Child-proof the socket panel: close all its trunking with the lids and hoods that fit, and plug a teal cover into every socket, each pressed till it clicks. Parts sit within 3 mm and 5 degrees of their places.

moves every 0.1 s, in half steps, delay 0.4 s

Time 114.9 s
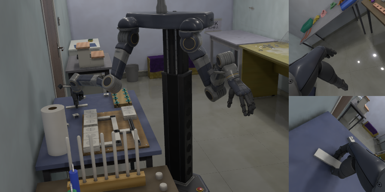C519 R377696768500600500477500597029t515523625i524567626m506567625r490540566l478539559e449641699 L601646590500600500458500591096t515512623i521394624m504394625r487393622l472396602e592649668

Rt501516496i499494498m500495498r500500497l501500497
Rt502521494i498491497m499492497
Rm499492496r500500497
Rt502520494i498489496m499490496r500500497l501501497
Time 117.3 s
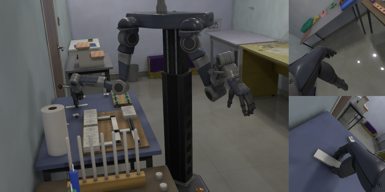C519 R377696768500600500478500598023t515526625i524563626m507564626r490542556l478542551e459654725 L601646590500600500458500591096t515512623i521394624m504394625r487393622l472396602e592649668

Re504502527
Re503502525
Re502502523
Re502502523
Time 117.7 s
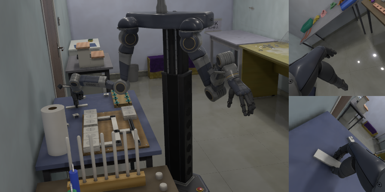C519 R377696768500600500478500598023t515526625i524563626m507564626r490542556l478542551e460655731 L601646590500600500458500591096t515512623i521394624m504394625r487393622l472396602e592649668

Re503500525
Re503498525
Re502498523
Re500500524
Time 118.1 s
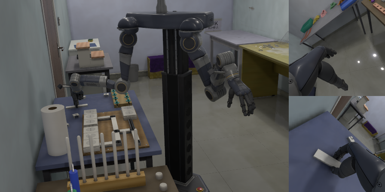C519 R377696768500600500478500598023t515526625i524563626m507564626r490542556l478542551e461655735 L601646590500600500458500591096t515512623i521394624m504394625r487393622l472396602e592649668

R501494502
R501474502
R502446495500496500500e495498509
R510424484500492500500
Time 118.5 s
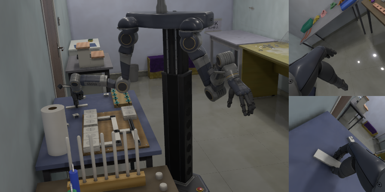C519 R377696768500600500478500598023t515526625i524563626m507564626r490542556l478542551e461655741 L601646590500600500458500591096t515512623i521394624m504394625r487393622l472396602e592649668

R523426465500486500500
R538448436500478500500
R550472417499472498500
R553488411499468498500
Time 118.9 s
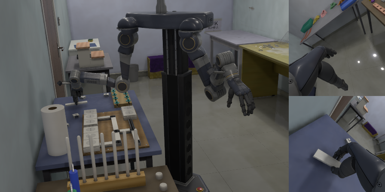C519 R378685766500600500475500597023t515526625i524564626m507564626r490542556l478542551e460655743 L600645590500600500458500591096t515512623i521394624m504394625r487393622l472396602e592649668

R553496411500466500500
R553500411500468500500
R552500414500468500500
R552502414497468499500t503519495m499490496r500501500
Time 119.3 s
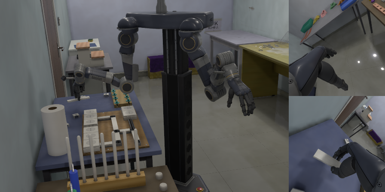C519 R387678749501600500456500590023t515526625i524564626m507564626r490542556l478542551e470656739 L600645590500600500458500591096t515512623i521394624m504394625r487393622l472396602e592649668

R554502413497468499500
R557500414500468500500e547492500
R560500417500468500500
R564500419499468498500
